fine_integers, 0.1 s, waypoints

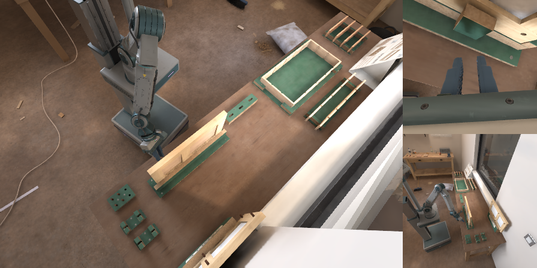R 467 -306 68, 51 -23 -83, 19 -91 37, 19. Base. Camera 756 -457 1041, -19 34 -92, 81 59 5
46697,-30620,6783,27073,4014,7061,1873,0,0,0

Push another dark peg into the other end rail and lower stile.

45874,-33063,6764,26433,5780,5674,1873,-24,-1,-5
